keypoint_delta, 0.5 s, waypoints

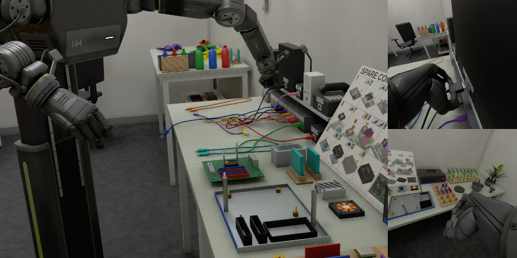R -187 257 797, 31 87 39, 78 0 -63, 8, tips 15 25 91, 15 55 92, 5 36 62, -8 34 56, -18 33 50. L 310 404 1751, 50 85 13, 29 -3 -96, 7, tips 12 -26 91, 15 -53 93, 6 -38 52, -9 -36 47, -18 -35 43. Base. Camera 519, -2 30 95, 100 6 0

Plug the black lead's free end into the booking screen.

R500500499496500504503500498i500499499m500500500r501501501l501499500 L505499500500498507504498493t504477484i506526479m500500500r501501500l500500500 B500500500
